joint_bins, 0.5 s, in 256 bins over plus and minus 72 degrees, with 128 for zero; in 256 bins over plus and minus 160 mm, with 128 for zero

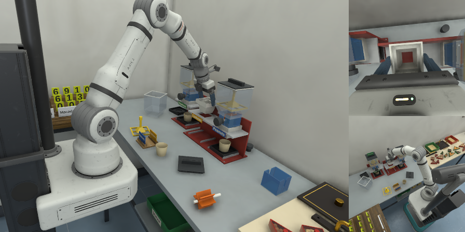R joints -19 30 96 -12 34 28, 669 180 213, 38 0 -93, -1 -100 -1, 85. Torso joints 454. Base. Camera -104 -694 585, 51 77 -38, 85 -52 7

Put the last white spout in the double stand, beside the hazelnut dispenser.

128 130 129 127 125 129 175 128 128 128 128
